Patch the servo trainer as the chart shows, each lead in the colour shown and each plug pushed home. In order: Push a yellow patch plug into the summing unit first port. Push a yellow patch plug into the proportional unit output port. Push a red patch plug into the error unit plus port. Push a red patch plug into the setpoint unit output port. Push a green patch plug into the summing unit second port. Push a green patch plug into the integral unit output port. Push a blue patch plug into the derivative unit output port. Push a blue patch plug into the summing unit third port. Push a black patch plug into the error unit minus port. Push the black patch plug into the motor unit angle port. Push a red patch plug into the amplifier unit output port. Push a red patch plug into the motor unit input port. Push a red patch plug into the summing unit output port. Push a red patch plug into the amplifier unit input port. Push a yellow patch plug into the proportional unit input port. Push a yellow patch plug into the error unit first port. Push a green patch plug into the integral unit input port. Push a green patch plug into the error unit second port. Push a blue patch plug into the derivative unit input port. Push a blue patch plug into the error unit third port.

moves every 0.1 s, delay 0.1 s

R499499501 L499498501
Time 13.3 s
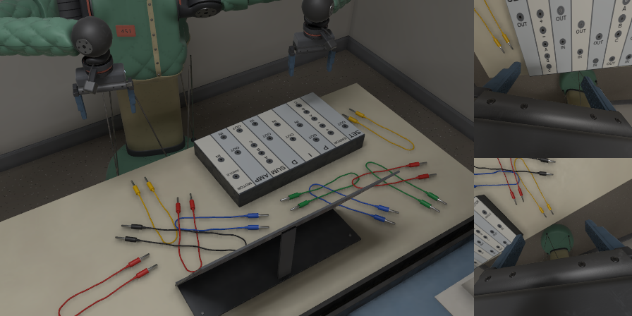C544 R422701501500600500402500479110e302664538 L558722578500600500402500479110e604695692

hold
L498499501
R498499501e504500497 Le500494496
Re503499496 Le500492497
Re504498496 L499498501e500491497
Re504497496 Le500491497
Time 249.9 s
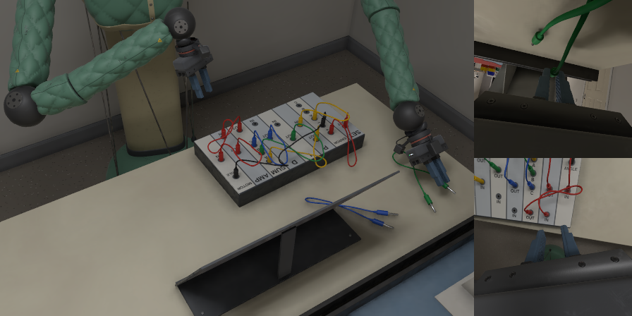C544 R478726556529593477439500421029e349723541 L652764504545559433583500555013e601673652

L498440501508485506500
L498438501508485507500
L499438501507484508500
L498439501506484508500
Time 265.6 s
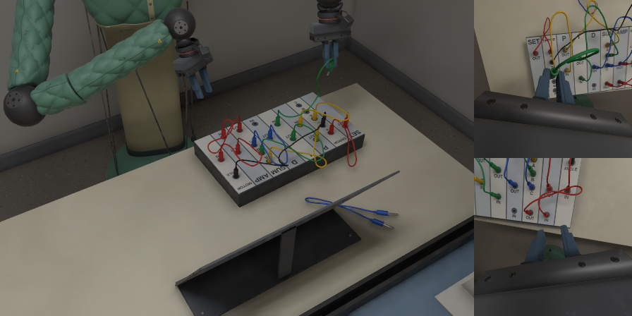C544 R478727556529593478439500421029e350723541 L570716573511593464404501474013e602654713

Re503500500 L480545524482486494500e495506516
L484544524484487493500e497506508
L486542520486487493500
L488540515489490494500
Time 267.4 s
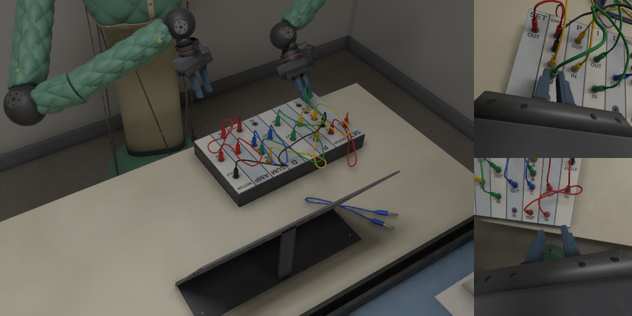C544 R478726556529593477439500421029e350723541 L560753586538571441416500446013e602657711

L498502501499500499500
L498505502
L499505502
L499504501
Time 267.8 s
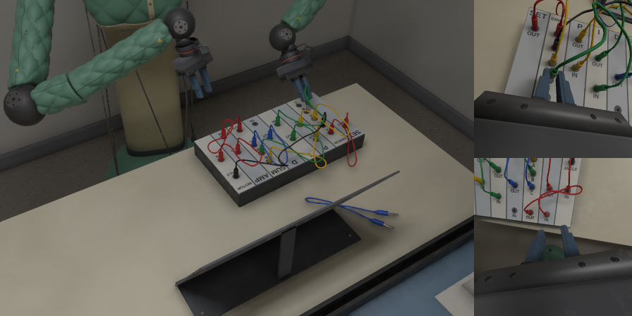C544 R478726556529593477439500421029e350723541 L560755586538571441416500446013e602657710

L499505501
L499505501
L498503501
hold
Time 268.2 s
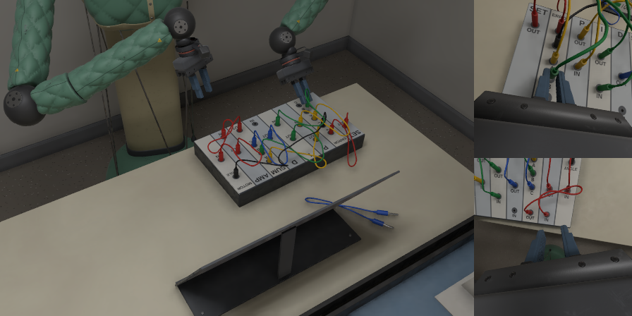C544 R478726556529593477439500421029e350723541 L560758586538571441416500446013e603657709

hold
L499498501
L499499501
L499503501
L499508501
L499510501
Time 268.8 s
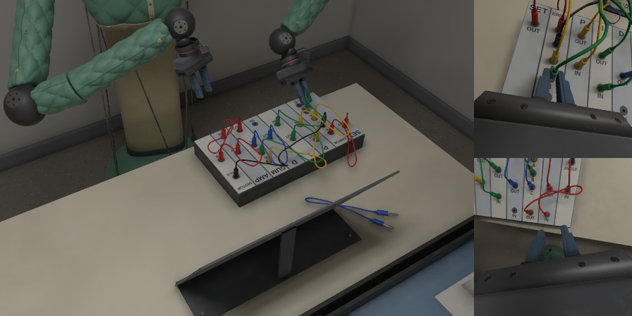C544 R478726556529593477439500421029e350723541 L560759586539571441416500446013e603658708

L499510501
L499509501
L499511500
L499511501
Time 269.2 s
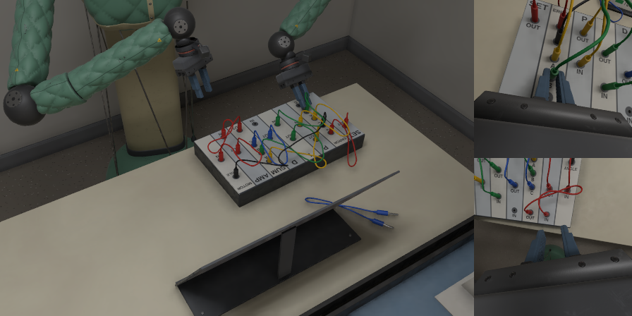C544 R478726556529593477439500421029e350723541 L560762586539569440416500446013e603658705

L499508501
L499506501
hold
L499502501
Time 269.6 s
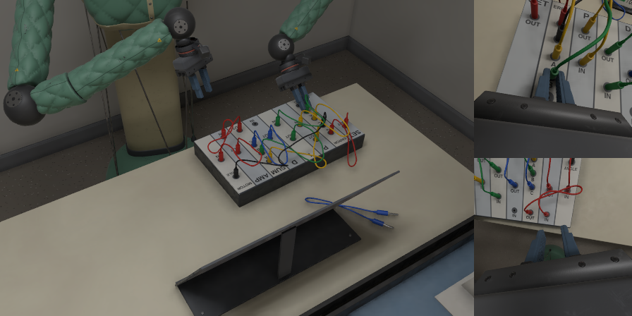C544 R478726556529593477439500421029e350723541 L560764586539569440416500445013e604658703

L499499501
L499498501
hold
hold
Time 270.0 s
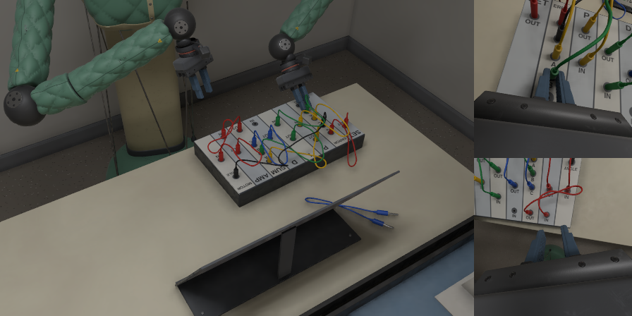C544 R478727556529593477439500421029e350723541 L560764586538570440416500446013e603658704

hold
hold
hold
L498498501500500500516
hold
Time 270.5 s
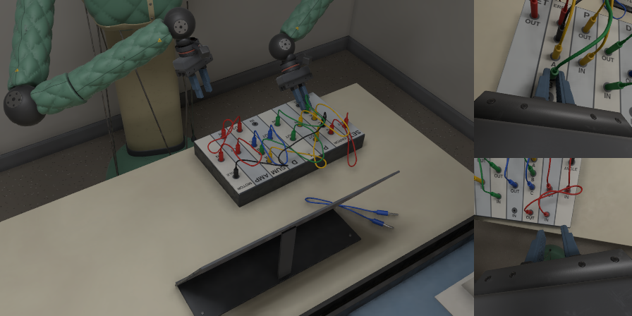C544 R478726556529593477439500421029e350723541 L560764586538571440416500446013e603658704

hold
L499498501
hold
hold
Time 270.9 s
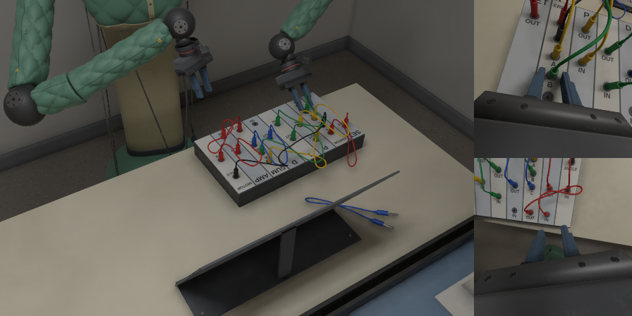C544 R478726556529593477439500421029e350723541 L560764586538571440416500446029e603658704

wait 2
L496485505
L493471509
L493458510501502500500
L495451506503506501500e492489535
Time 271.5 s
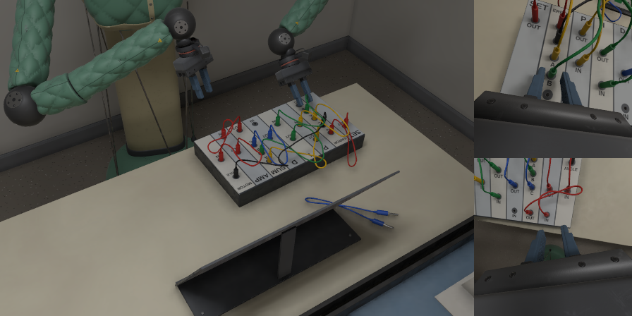C544 R478726556529593477439500421029e350723541 L559758588538571441416500446029e603657710

Re503501501 L500453499506513503500e490488535
L505458490509519504500
L512466478511523504500
L518474466511524504500
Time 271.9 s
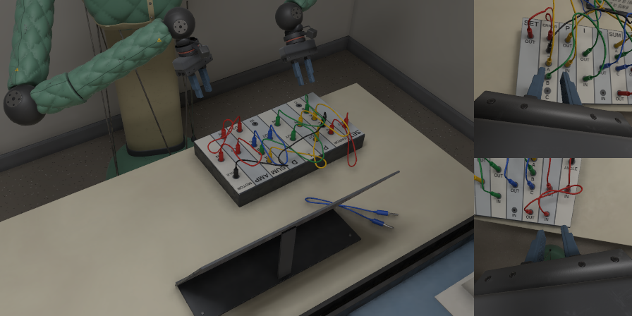C544 R478727556529593477439500421029e349724541 L559738588525577442407501462029e598652725

L521483460511524503500
L522488459511524502500
L522490459512524500500
L521492460512523499500
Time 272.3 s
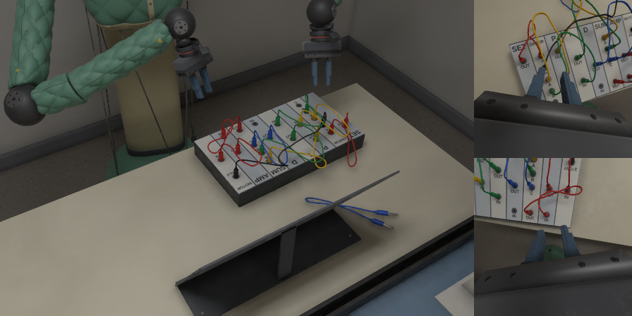C544 R478727556529593477439500421029e350723541 L568730571501587451400500498029e601652716

L521494460511524498500
L522496460511524497500
L522498460511523495500e505504434
L522498459511523494500e502503431
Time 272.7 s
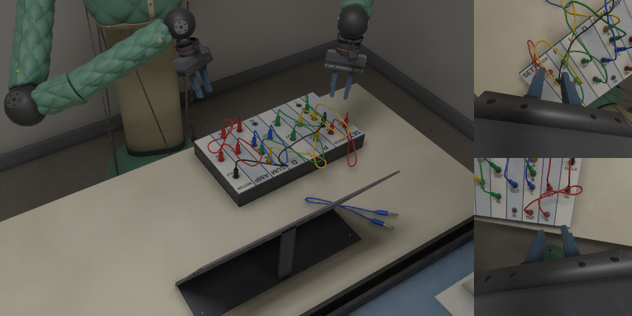C544 R478726556529593477439500421029e350723541 L577728555490594467404500529029e605655693

L523498459510523493500e498503431
L523500459509524492500e495503432
L522501461509523492500e491502432
L522502459508523490500e488502431
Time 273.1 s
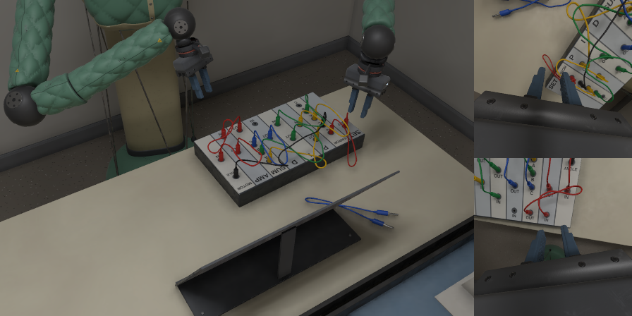C544 R478726556529593477439500421029e350723541 L589729534490599489423499564029e605655666

L522505458507524489500
L522506458506524489500
L520508458505524488500
L518514460504523487500e478505442
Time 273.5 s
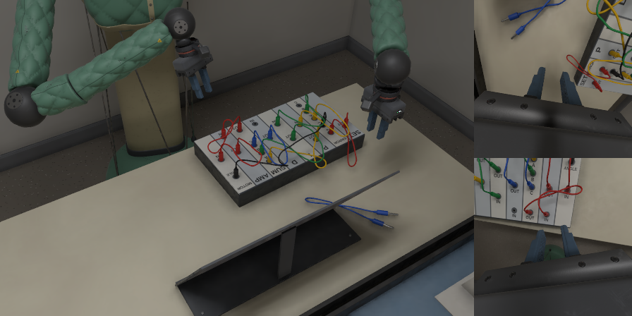C544 R478726556529593477439500421029e350724541 L599731515501600502451499587029e599655640

L514520462503523487500e476507445
Re501499501 L509526465502524487500e476512451
L503534473501523486500
L499541479500523486500
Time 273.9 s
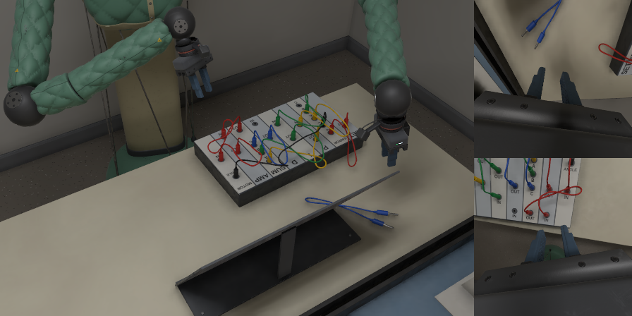C544 R478726556529593477439500421029e350723541 L605740497519598504485499599029e591657620

L498541483499521488500
L498542488498517491500
L499537494498510494500e487520481
L499529498499504497500
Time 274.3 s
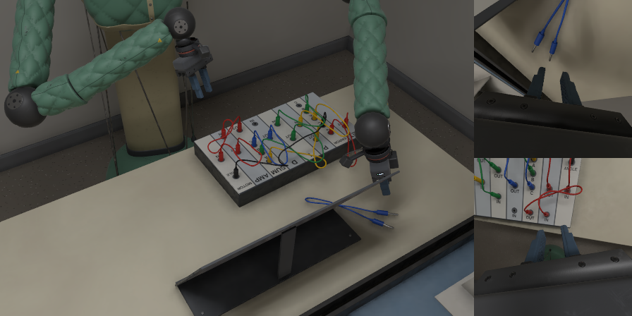C544 R478726556529593477439500421029e350723541 L605759489535594495516499599029e586665613

L498516500
hold
hold
hold
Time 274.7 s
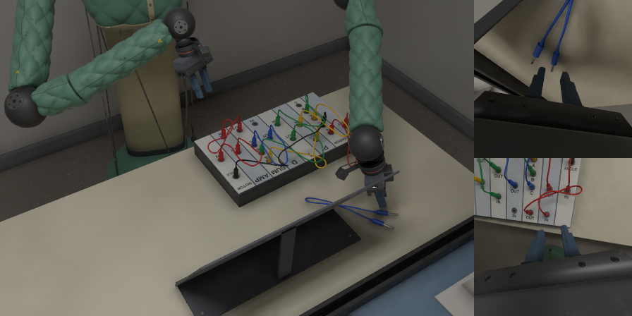C544 R478726556529593477439500421029e350723541 L604767488537593493519500598029e584668611

hold
hold
L500508501
L501517501500499500500
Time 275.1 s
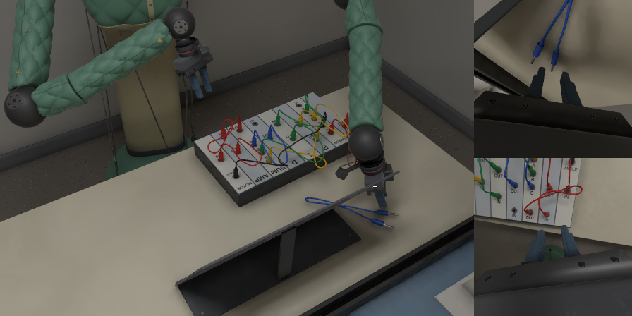C544 R478726556529593477439500421029e350724541 L605768488537593493519500598029e584668611

L502520501
L502518500
L501515502499499499500
L500511502
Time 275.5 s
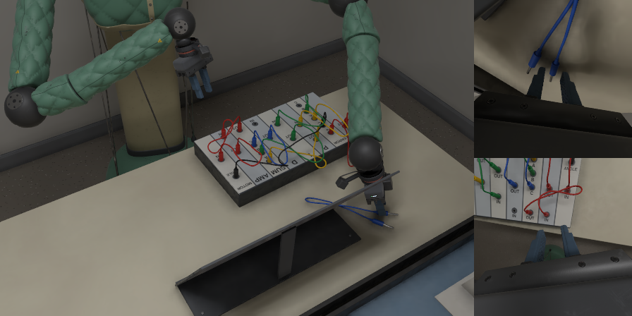C544 R478726556529593477439500421029e350723541 L606777488537593494518500598029e582673609

L500506501
L500504501500500500500
hold
L499499501
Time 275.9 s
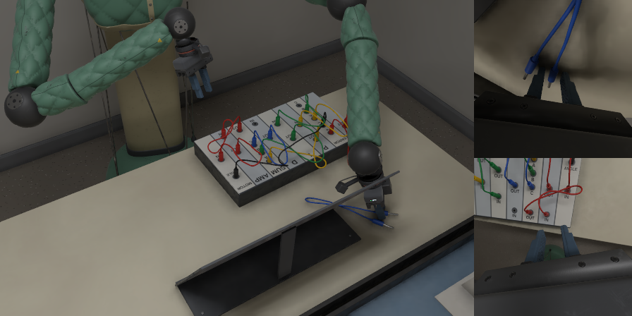C544 R478726556529593477439500421029e350723541 L606781488537593493517500598029e581675608

L498498501500500500471
hold
hold
hold
hold
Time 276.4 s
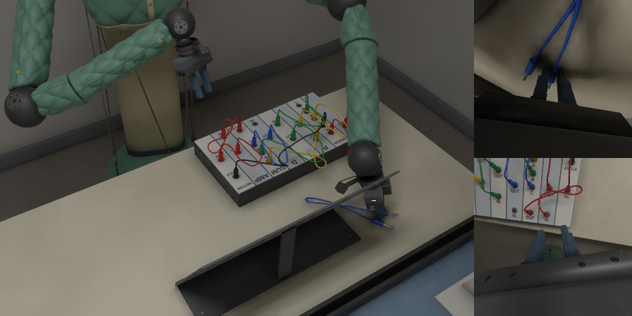C544 R478726556529593477439500421029e350724541 L606781488537593493517500598017e581675608

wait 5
L499497501
hold
L499497502
hold
hold
hold
Le492513492
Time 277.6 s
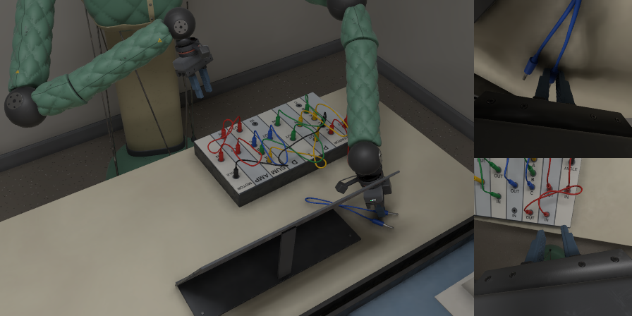C544 R478726556529593477439500421029e350724541 L606781488537593493517500598013e581675608

Le493523497
L499498501e492529498
Le491530498
Le491527498
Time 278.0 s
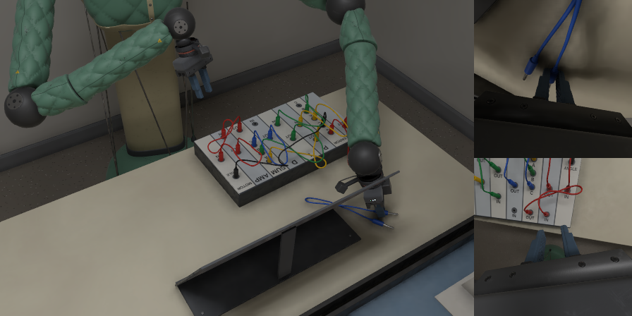C544 R478726556529593477439500421029e350724541 L606781488537593494517500598013e582681610

Le490529498
Le489529497
Le488527496
Le487527496
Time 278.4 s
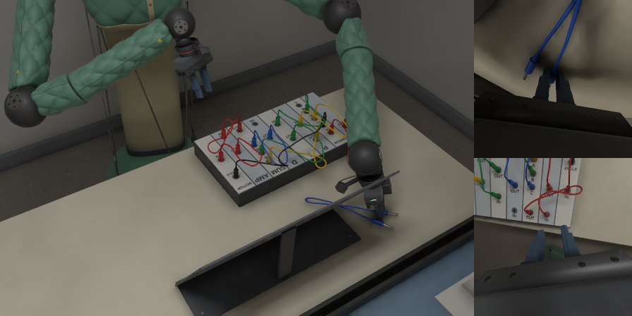C544 R478726556529593477439500421029e350723541 L606781488537593494517500598013e581691614

Le486527495
Le485527494
Le484527494
Le482528493
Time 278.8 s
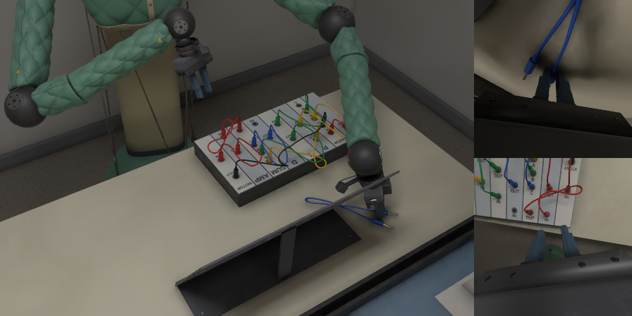C544 R478726556529593477439500421029e350724541 L606781488537593493517500598013e578701616

Le482526492
Le481525491
Le480525491
Le478525490
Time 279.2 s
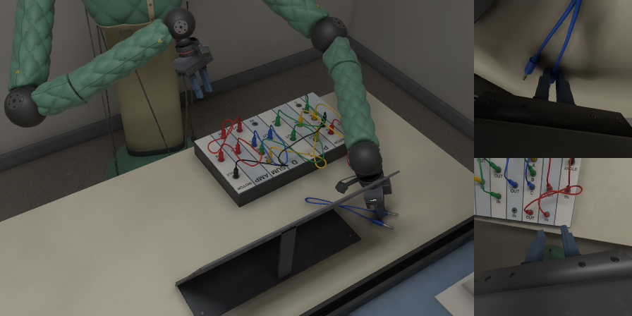C544 R478726556529593477439500421029e350724541 L606781488537593493517500598013e574711618

Le478523489
Le478522488
L500492501e482516489
L500481501
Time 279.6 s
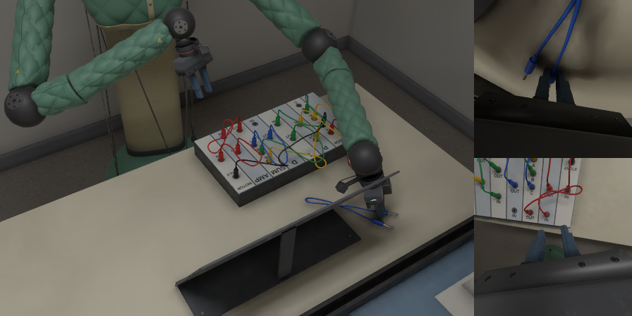C544 R478726556529593477439500421029e350723541 L606781488537593493517500598013e567722618

L502468503499499498500
L506456504497497497500
L510448506493494496500
L512444508489492494500
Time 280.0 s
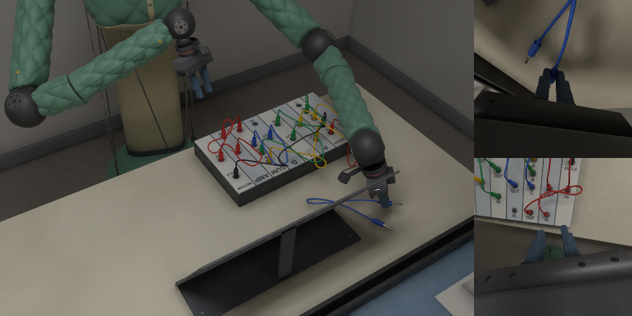C544 R478726556529593477439500421029e350724541 L607771489539592493516501599013e569721620

L515442510487491492500
L517443510486491493500
L518443511485492494500
L519443513484493495500
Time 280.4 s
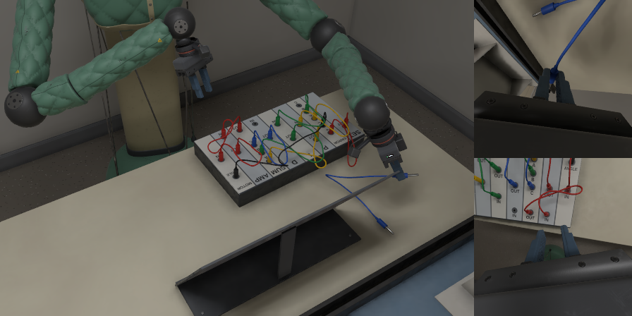C544 R478726556529593477439500421029e350724541 L615744493550585481504520598013e576717628

L520443516483494497500
L519446518483495498500e510495519
L518446520483496499500
L518446522483496500500
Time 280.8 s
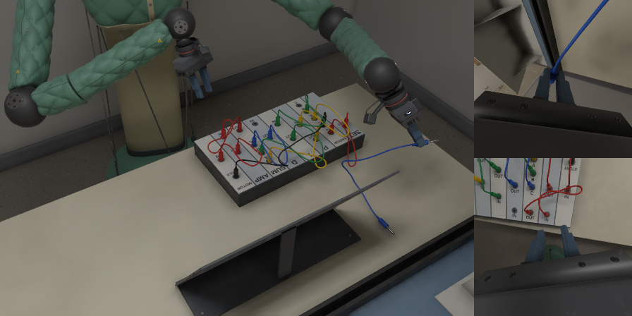C544 R478726556529593477439500421029e350723541 L624720499556575466496544590013e584713640

L520445524483497502500
L519448525483498503500
L519448527483499504500
L519449529483499505500e508495525
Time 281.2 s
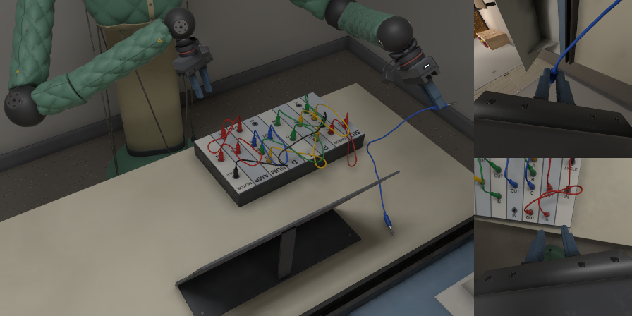C544 R478726556529593477439500421029e350723541 L632697509557566450491565575013e590708653

L517452533484500506500e506497527
L514458539485501507500e505498533
L510464544486502508500e499509532
L506473548487502509500e493520529
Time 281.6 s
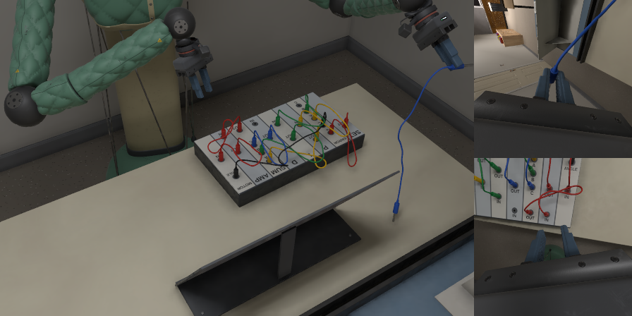C544 R478726556529593477439500421029e350723541 L641677523551556435483581557013e594705669

L503481549488502510500e490524528
L499487551489502510500e486529527
L497491554489503511500e481535523
L494496557489504513500e476539520
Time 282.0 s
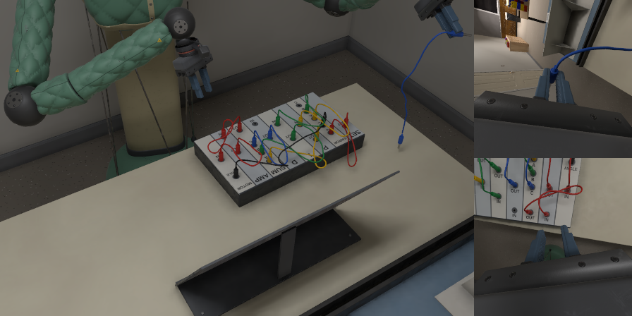C544 R478726556529593477439500421029e349724541 L643668545541549423473587542013e590715684

L492500559490504514500e473540516
L490505559492504514500e472538513
L488508559492505515500
L487510556493506516500
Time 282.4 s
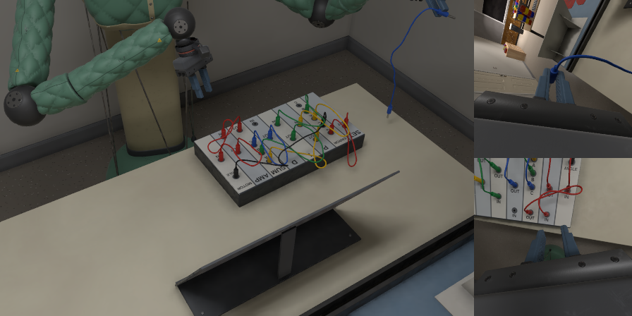C544 R478726556529593477439500421029e349724541 L640667571527543414457585530013e578733694

L486512556495506516500
L484515556496506516500
L480517555496506517500
L475518552497507517500e473525508
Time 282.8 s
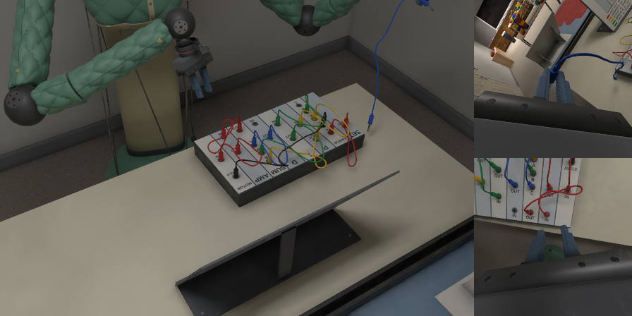C544 R478726556529593477439500421029e349724541 L635673596510539409440576526013e566745700

L470520548498507517500
L464523539500507516500
L457525532501507516500
L451527522502507517500
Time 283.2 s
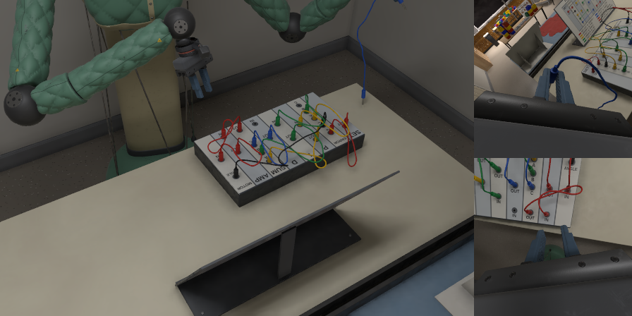C544 R478726556529593477439500421029e349724541 L623681617493536407426560529013e553756706

L447529511502507517500
L446528499503507516500
L445526489504507515500e469518499
L446525482505507515500e472516497
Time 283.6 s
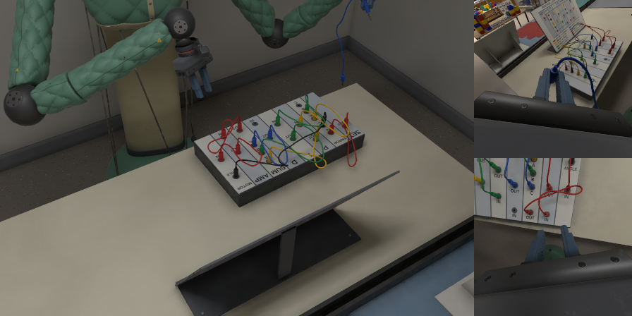C544 R478726556529593477439500421029e350724541 L601693623476535410416540538013e537766711

L447524477506507515500e475514496
L448523473507506515500e478512495
L449521470507506514500e486504509
L450520468507505512500e492499519
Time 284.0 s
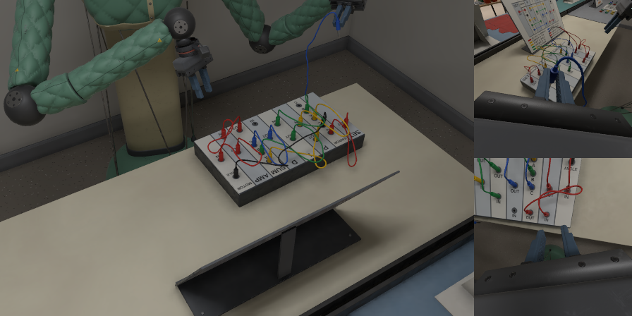C544 R478726556529593477439500421029e350724541 L579704614460536415414517548013e525772711

L451520468506504510500e491502508
L452520468503502506500e482510493
L451520465501501502500e476514487
L451520465e473514485
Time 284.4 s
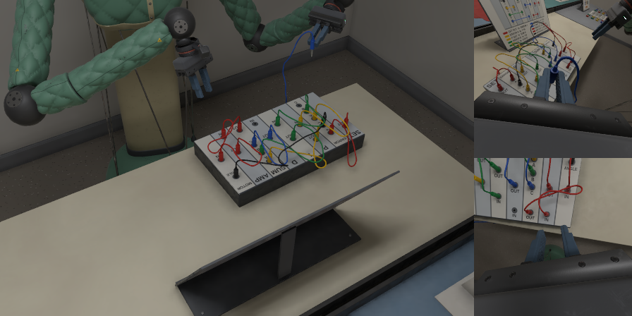C544 R478726556529593477439500421029e350724541 L558713601451536421415500553013e519774715

L453521467e472513485
L453522468e470512485
L454522469e470511486
L454524468e469510486
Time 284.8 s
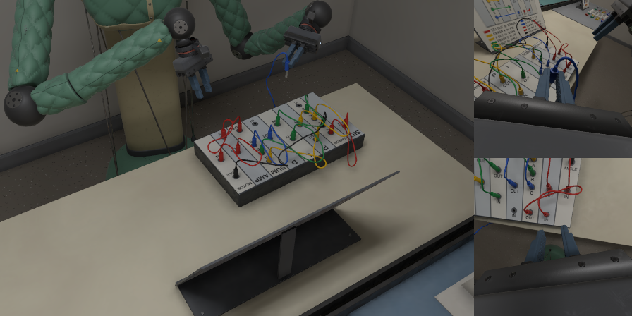C544 R478726556529593477439500421029e350724541 L538723586451536421415500553013e506779710

L455527469e468510486
L462531474e468508491
L472535481e471505497
L484535491e477502503
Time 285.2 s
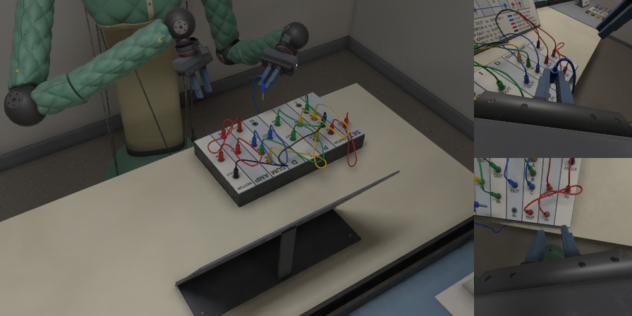C544 R478726556529593477439500421029e350724541 L520736573451536421415500553013e491783707

L494534498e483501507
L498527500e489500505
L499519500e494500502
L499509500
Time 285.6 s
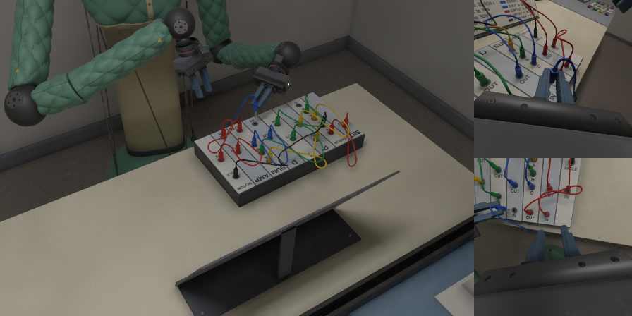C544 R478726556529593477439500421029e350723541 L516749570450536421415500553013e483784710

hold
hold
L499498501
hold
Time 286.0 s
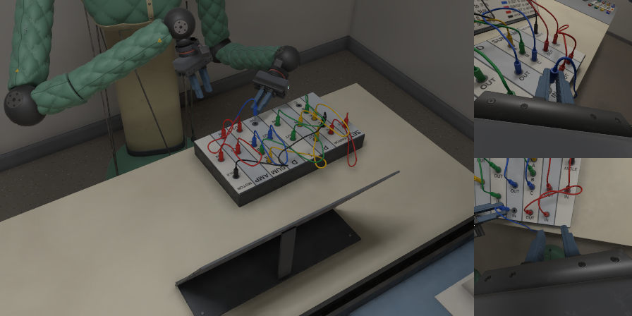C544 R478726556529593477439500421029e350724541 L516753570451536421415500553013e482783711

hold
hold
hold
hold
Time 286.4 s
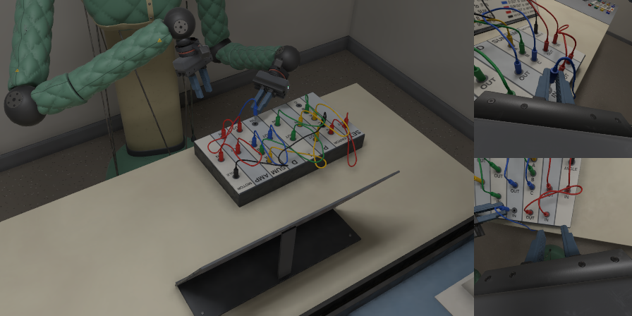C544 R478726556529593477439500421029e350724541 L516753570451536421415500553013e482783711

hold
hold
hold
hold
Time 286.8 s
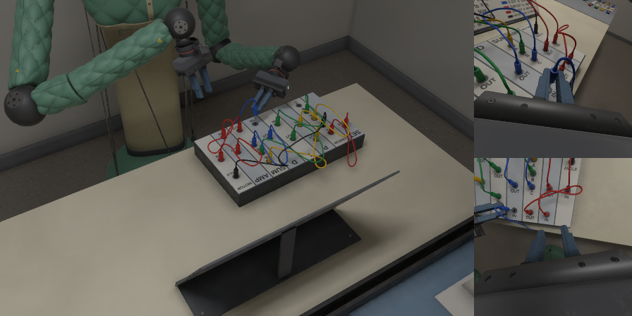C544 R478726556529593477439500421029e350724541 L516753570451536421415500553013e482783711

hold
hold
hold
hold
